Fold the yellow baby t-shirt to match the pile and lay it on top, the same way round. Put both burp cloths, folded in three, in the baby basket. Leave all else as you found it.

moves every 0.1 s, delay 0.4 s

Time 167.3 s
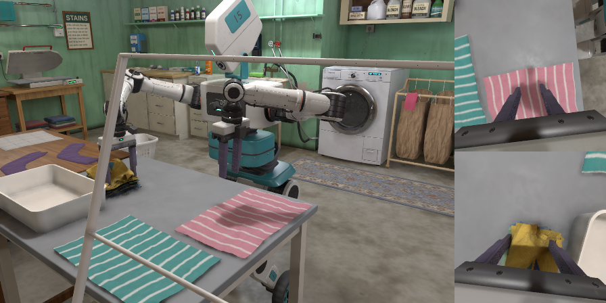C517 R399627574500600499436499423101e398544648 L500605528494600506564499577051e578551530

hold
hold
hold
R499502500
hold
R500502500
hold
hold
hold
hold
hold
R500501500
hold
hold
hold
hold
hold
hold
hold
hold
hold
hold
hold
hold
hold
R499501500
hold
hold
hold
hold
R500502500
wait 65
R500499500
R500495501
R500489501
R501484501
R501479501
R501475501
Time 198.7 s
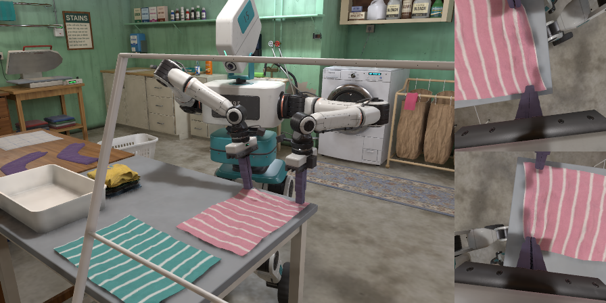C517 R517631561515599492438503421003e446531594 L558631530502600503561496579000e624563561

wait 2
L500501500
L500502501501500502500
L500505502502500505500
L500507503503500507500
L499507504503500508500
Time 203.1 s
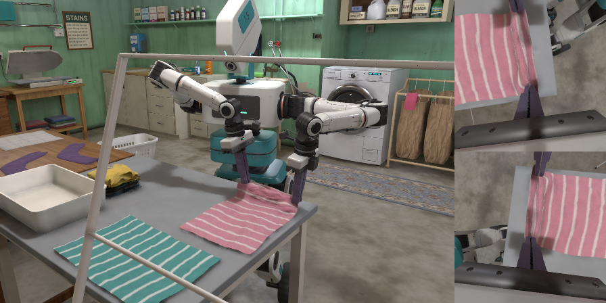C517 R514623556520598498439511422003e439533594 L553627526494599515561492579003e620563557

R486498483502500498500 L487497485503500498500
R486500483502500498500 L487499484503500498500
R486502483502500499500 L488501484502500498500
R486504483502500499500 L488503485502501497500
R487506484502500498500 L488505485502500497500
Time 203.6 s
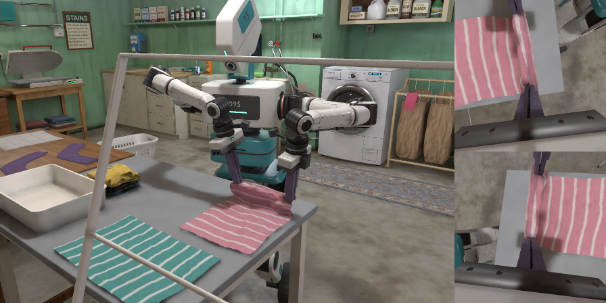C517 R506620547524597503440517422003e434539593 L546623518498598521560484578003e607561549

R487509484503500498500 L488507485502500498500
R488511485503500498500 L489509486502500498500
R490513487502500498500 L491512488503500497500
R491515489502500498500 L492513490503500497500
R493516492503500498500 L494514492502500498500
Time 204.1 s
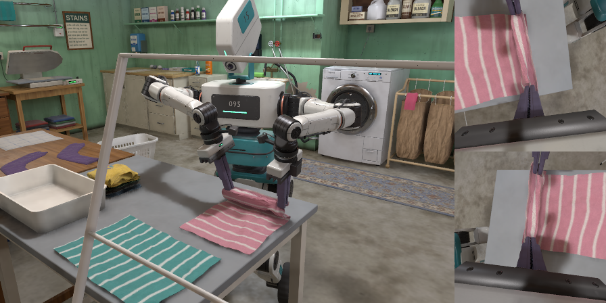C517 R499623537528596508440523423003e434546590 L539625509503597526560478577003e592562543

R495515494503501499500 L496514494502500498500
R498511497501501499500 L498510497
R499507499501500499500 L499507499500500499500
R499503499 L500504499500500499500
hold
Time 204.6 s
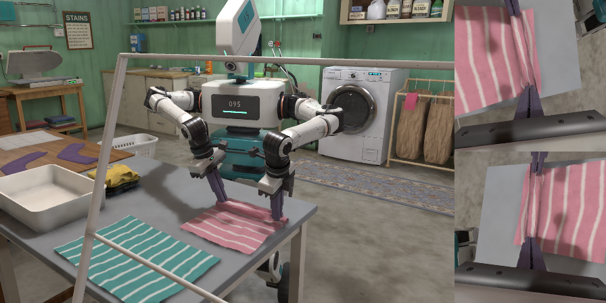C517 R494631532532594513441530425003e436556588 L535632504507595532558470576003e579566540

hold
hold
R500500500
R500500500500500500520 L501501500500500500519
hold
hold
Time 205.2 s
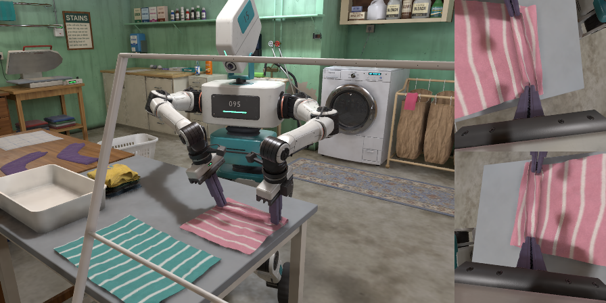C517 R494633531532594514441531425003e437557587 L535634504508594532558469575003e577566540

hold
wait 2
R500501500499500501500
R501501501498500501500 L499500500498500502500
R500501500496500503500 L499500499496500504500
R500502500494499505500 L500500498494500505500
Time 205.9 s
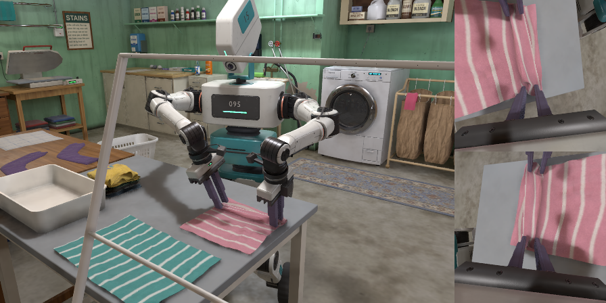C517 R494632531532594514441531425023e436557587 L535634504508594532558469575022e577566540

R499502499491500507500e498482504 L498501497492500507500e526495504
R497502496489500508500 L495501495490501509500
R495501494489500509500 L493501492489500509500
R494502492490500508500 L490501488490500508500
R493501491492500506500 L489501487493500506500
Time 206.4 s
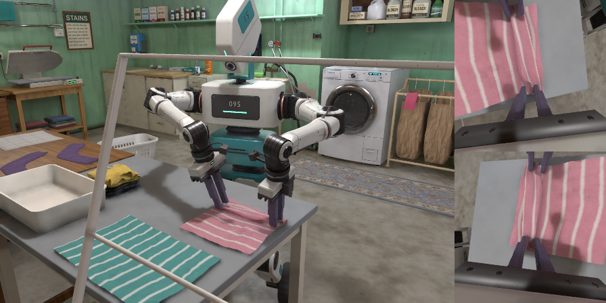C517 R494633531527596506440522423023e435552589 L535634503502597525560478577022e586565541

R491501490495500504500 L488501487495500504500
R491501488497500503500 L488501486497500503500
R490501487498500502500 L488501485498500502500
R489501486498500502500 L488500485498500502500
R488500486498500502500 L488500485497500502500
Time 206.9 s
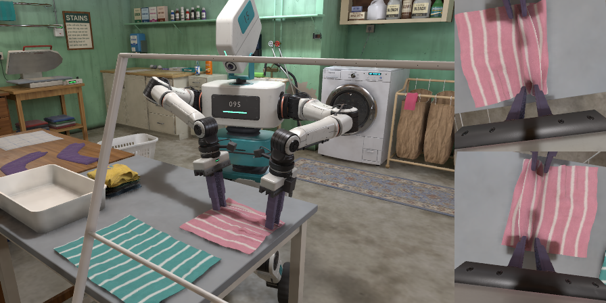C517 R491634527513598488439499421023e436545590 L530635497489599508562501579022e592565543

R488500486498500502500 L488501486497500502500
R489500486497500502500 L488500487497500502500
R490499487497500502500 L490498487497500502500
R491496488498500502500 L491496489497500502500
R492493490498500501500 L492493490
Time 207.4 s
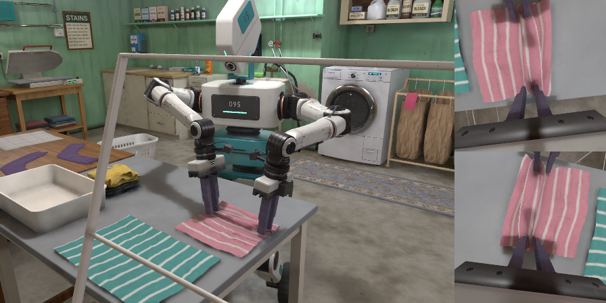C517 R485634520509598484439493421023e437547589 L524635489485599503562507579022e585566541

R494490492498500501500 L492489492498500501500
R495489494 L494489494
R497492496499500501500 L497493496499500501500
L499497498
R499499499
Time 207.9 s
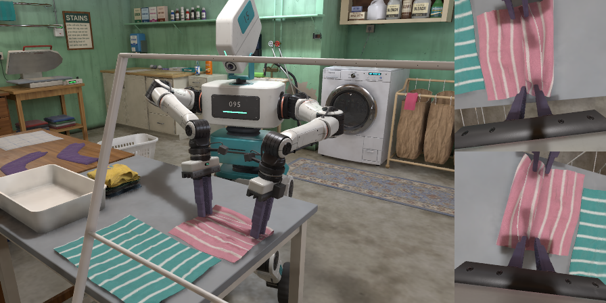C517 R480632513506598480439488422023e438548589 L518632483482598499561512578022e579566540

hold
hold
hold
R503500501 L503500501500499500500 B501500499
R506500502500499500500 L506500503 B503500495
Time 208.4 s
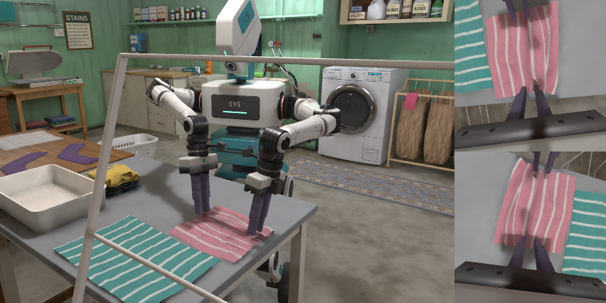C517 R479629512505598479439486422023e438547589 L517630481481598498561514578022e578565540

R508500504 L509500506500499500500 B506500490
R509500507500499500500 L510500508500499500500 B509500486
R512501508500498500500 L513500509500498500500 B511500483
R514501507500498500500 L517500510500498500500 B511500482
R516500506500498500500 L519500509500498500500 B511500483
R516499504500497500500 L519500507501497500500 B509500486
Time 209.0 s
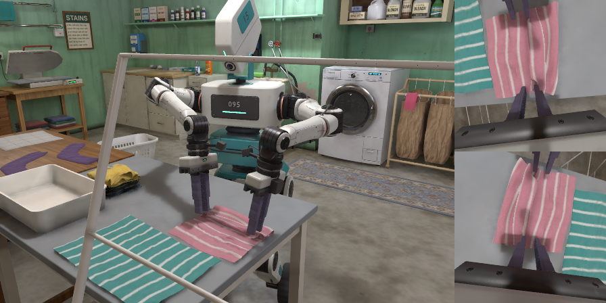C517 R478629512505597478438486422023e436546589 L516630482481598498562514578022e580565537

R514500501500497500500 L517500505501497500500 B506500491
R512500500500498500500 L514500503 B503500496
R510500499500498500500 L512500501500499500500
R507500498e507499498 L509500500500498500500
R505500498500499500500 L505500500
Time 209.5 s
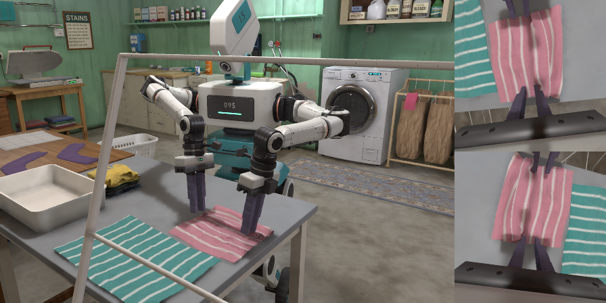C517 R475629513504597478437486423023e433545588 L513630481481598498563514577022e584565531

L502500500
R501500500 L502500500
hold
hold
hold
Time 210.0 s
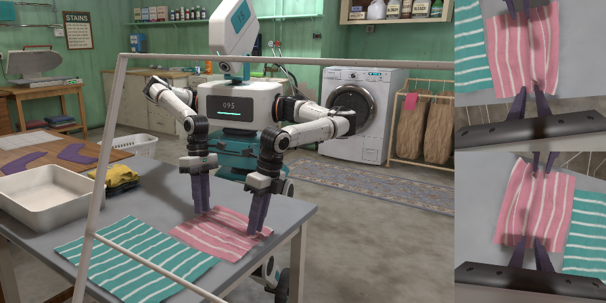C517 R479629512505597478439485422023e436545587 L517630481480598498561514578022e588565532

R499500499 L498500499500500500503
R498500498501501500508 L497500497500500500509
R496501497501501499500 L494501495501501499500
R494502497501501498517 L491501494501502499518
R493502496502502498500 L489501493501502499500
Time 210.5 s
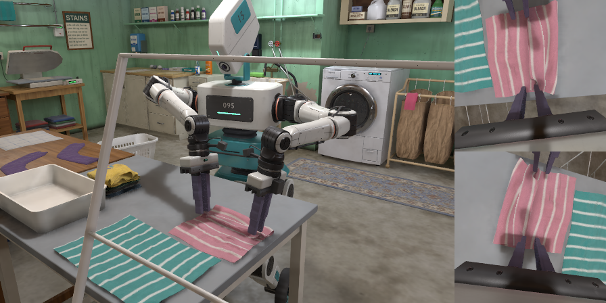C517 R479629512505597478439485422023e436545587 L517630481481598498561514578022e587565532

R494503496502502498500 L490502492502502498500
R495507495502501498500 L491507492502501498500
R494510496502501498500 L491510494502500498500
R498509499503500498500 L495510497502500498500
R502506502503500498500 L500507501503500497500
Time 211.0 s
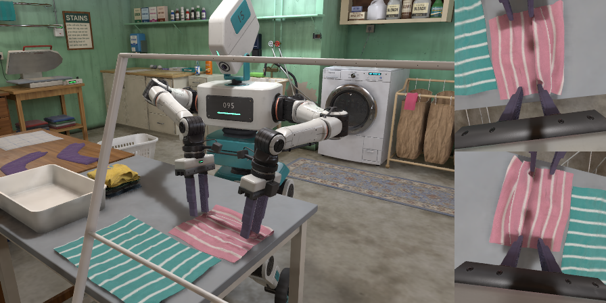C517 R476630510507598481437490423040e436548587 L513630478483598501564510576040e578565529

R506504506503500497500 L505504505503500497500
R508502510503500497500 L507501508503500497500
R508501509502500498500 L507500508502500498500
R505500506501500499500 L505500505501500499500
R503500503 L503500503
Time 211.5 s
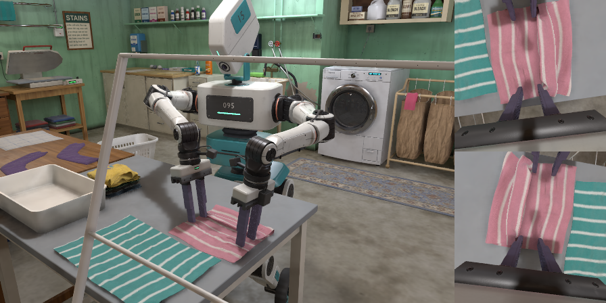C517 R477634510512598487436498423040e436553585 L512635478488599507564502577040e570567528

hold
R500500500 L500500500
hold
hold
R500500500501500500500 L501500502
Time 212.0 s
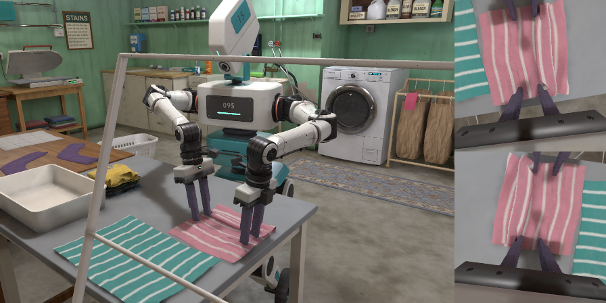C517 R479634513513598488436500423040e435552586 L514634480489599509564500577040e572566529

R500500501 L503500503
R501501501 L504501504
R501502501 L504502504
R501503501 L503503503
R500503500 L502503501
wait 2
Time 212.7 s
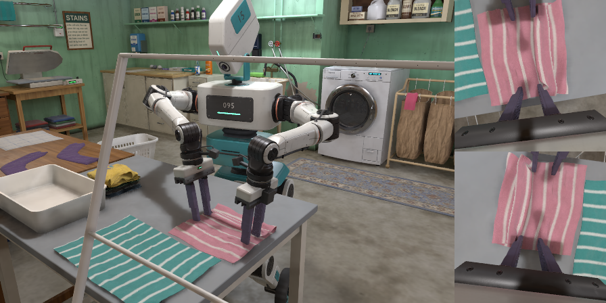C517 R479635513513599489436500423040e436553585 L515635481489599509564500577040e575567529

hold
R500501500 L500502500
R500502500 L500503500
R500503500
L500503500
R500504500 L500504500
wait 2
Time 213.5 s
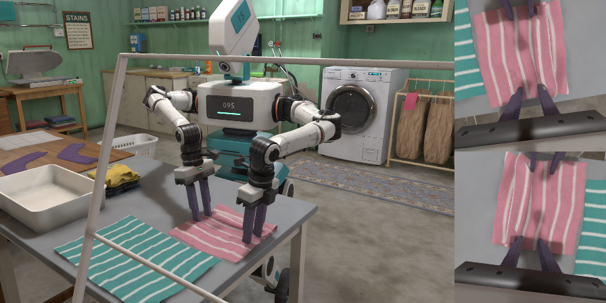C517 R479636513514598489436501423040e436553585 L515635482489599509564500577039e575567529

hold
R500504500500500501493 L500504500500500500493
hold
hold
R500504500500500500500
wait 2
R499504499500500501492 L499504500500500501491
hold
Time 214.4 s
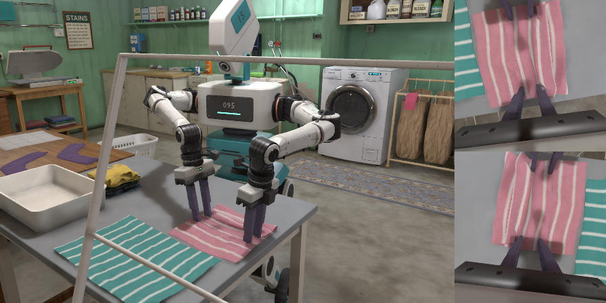C517 R479636514514599490436501423033e436553585 L515636482490599509564500577033e575567529

R499504499499500500497
hold
R499503498500500501493 L499504499500500500492
R499503498500500501500
R499504499 L500504499
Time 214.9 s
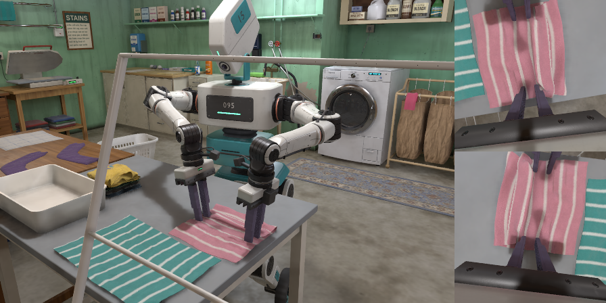C517 R479636514514599490436501423022e436553585 L515636482490599509564500577024e575567529

hold
R499504499500500501493 L500504499500500501493
hold
hold
hold
